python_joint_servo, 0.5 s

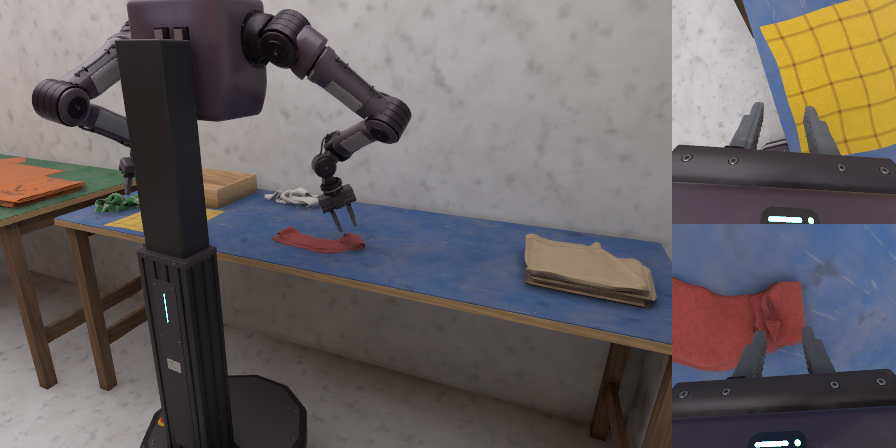R joints 33 47 -75 100 -67 -61 96, 363 -243 69, 20 -29 -94, 55 -76 35, 38. L joints -66 -2 14 135 29 -58 37, 130 421 156, 8 46 -88, 94 -32 -8, 43. Torso joints 908. Base. Camera -869 -831 576, 84 43 -35, 45 -89 0
right.servo_j([0.581, 0.815, -1.309, 1.754, -1.169, -1.060, 1.668])
right.gripper.move(0.038)
left.servo_j([-1.157, -0.043, 0.245, 2.358, 0.498, -1.007, 0.650])
left.gripper.move(0.043)
torso.move(0.908)
base.move(0.000, 0.000, 0.000)

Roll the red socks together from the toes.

right.servo_j([0.611, 0.931, -1.204, 1.633, -1.116, -0.556, 1.417])
right.gripper.move(0.045)
